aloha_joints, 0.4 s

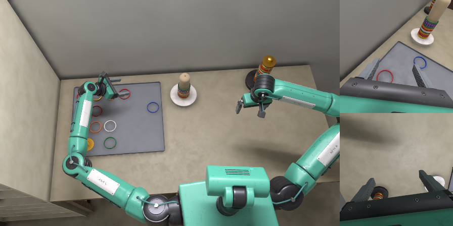R joints 121 52 -95 119 -64 98 -111, 451 -217 1071, 0 0 -100, 0 100 0, 110. L joints 76 54 -75 66 131 -63 110, 749 355 900, 31 -75 -58, -92 -38 0, 84. Torso joints 527. Base. Camera -56 220 2281, 41 -6 -91, -15 -99 0
[1.321, 0.945, -1.313, 1.157, 2.285, -1.093, 1.923, 0.76, 2.113, 0.902, -1.652, 2.080, -1.109, 1.706, -1.945, 1.00, 0.527, 0.000, 0.000, 0.000]

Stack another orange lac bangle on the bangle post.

[1.245, 0.949, -1.285, 0.976, 2.320, -1.081, 1.819, 0.76, 2.114, 0.901, -1.651, 2.079, -1.108, 1.707, -1.945, 1.00, 0.527, 0.000, 0.000, 0.000]
